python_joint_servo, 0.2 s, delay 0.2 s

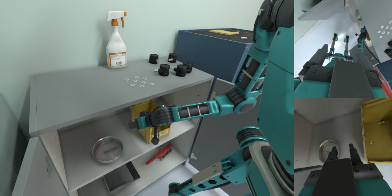R joints -8 15 -19 94 -32 -53 82, 434 -278 153, 66 -35 -67, -61 -76 -21, 40. L joints 121 14 -84 91 -59 102 -99, 364 -2 672, 0 0 -100, -1 -100 0, 94. Torso joints 135. Camera 294 230 642, 15 -83 -53, -98 -20 5
right.servo_j([-0.148, 0.262, -0.331, 1.634, -0.562, -0.918, 1.431])
right.gripper.move(0.040)
left.servo_j([2.110, 0.240, -1.466, 1.582, -1.035, 1.777, -1.723])
left.gripper.move(0.094)
torso.move(0.135)

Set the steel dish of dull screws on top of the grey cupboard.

right.servo_j([0.042, 0.228, -0.367, 1.305, -0.356, -0.738, 1.358])
